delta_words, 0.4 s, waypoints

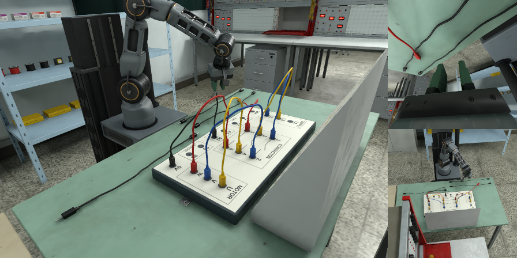R 88 322 1013, -10 93 35, -96 0 -28, 28. Base. Camera 431, -2 46 89, 100 5 0

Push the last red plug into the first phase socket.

R left 2 down 23 away 58 tipaway 13 cw 7 tipleft 3 B500500500
